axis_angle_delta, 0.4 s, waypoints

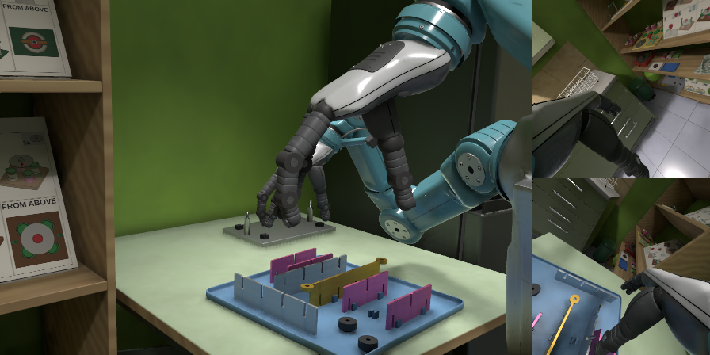R 351 -457 151, 0 0 -100, 100 0 0, 96, tips 15 -11 123, 21 104 125, 4 105 125. L 543 6 295, 0 0 -100, -100 0 0, 96, tips 15 12 123, 21 -106 124, 4 -106 125. Base. Camera 799 403 400, -40 -90 -18, -91 40 3

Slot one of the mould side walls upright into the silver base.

right position: 3.7 3.4 -2.7; rotation: 0.05 -0.17 0.98 10.1; gripper: 6.4; thumb: 0.0 2.0 0.1; index: 0.0 -1.9 0.1; middle: 0.0 -2.0 0.0
left position: 0.0 0.0 0.0
base: 0.0 0.0 0.0
